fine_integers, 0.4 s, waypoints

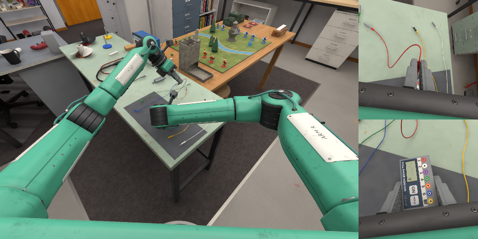R 653 55 40, 71 -15 -68, -25 -97 -5, 55. L 765 25 153, 2 -64 -77, -80 -47 37, 5. Camera 135 4 590, 66 2 -75, 4 -100 0
65253,5505,4012,28090,-3839,12259,5464,76540,2524,15321,22314,-11124,4323,520

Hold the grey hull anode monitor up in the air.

65260,4287,5922,31063,-1189,13854,4479,75056,1000,15358,19832,-12408,4684,16
